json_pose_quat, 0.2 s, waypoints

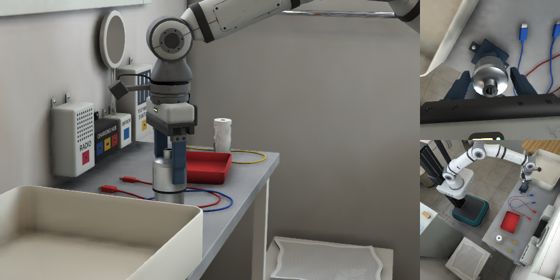R 704 214 109, -1 -1 -100, 53 -85 0, 72. Camera 464 1340 429, 15 -96 -23, -99 -15 2
{"arm": {"position": [0.704, 0.214, 0.109], "rotation": [0.003, 0.961, 0.278, -0.005], "gripper": 0.072}}

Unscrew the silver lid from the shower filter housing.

{"arm": {"position": [0.704, 0.214, 0.098], "rotation": [0.003, 0.961, 0.278, -0.004]}}
